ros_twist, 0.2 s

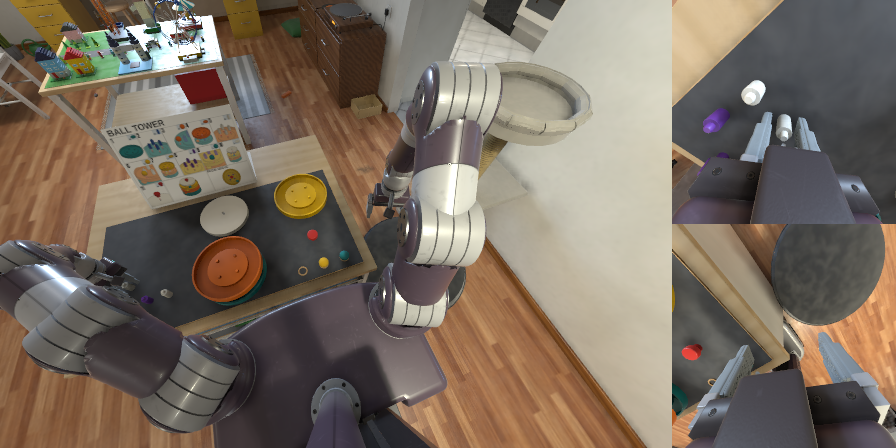R 345 -315 922, 0 0 -100, -41 -91 0, 94. L 437 531 807, 0 -1 -100, 70 -72 0, 35. Base. Camera 6 -22 1570, 48 -17 -86, -34 -94 0

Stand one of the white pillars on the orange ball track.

right_twist: {linear: {x: 0.000, y: 0.000, z: 0.000}, angular: {x: 0.00, y: 0.00, z: 0.00}}
right_gripper: {position: 0.094}
left_twist: {linear: {x: 0.003, y: -0.002, z: -0.007}, angular: {x: 0.00, y: 0.00, z: 0.00}}
left_gripper: {position: 0.035}
cmd_vel: {linear: {x: 0.000, y: 0.000}, angular: {z: 0.00}}
